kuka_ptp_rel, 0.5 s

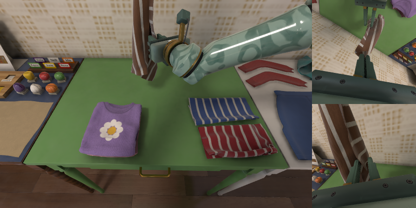R joints 121 19 -125 106 18 -63 -41, 643 3 1078, 90 41 -14, 41 -91 0, 20. L joints 139 -14 -114 15 -100 117 -174, 632 29 1296, 43 -1 -90, -28 95 -14, 2. Torso joints 276. Base. Head 0 50. Camera 169 0 1306, 64 0 -77, 0 -100 0

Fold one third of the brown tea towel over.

R: PTP_REL {A1 0.06, A2 0.00, A3 0.01, A4 0.04, A5 0.10, A6 0.01, A7 -0.03}
R: GRIP(13.1)
L: PTP_REL {A1 -0.03, A2 -0.02, A3 -0.01, A4 -0.07, A5 0.00, A6 0.01, A7 -0.05}
L: GRIP(0.0)
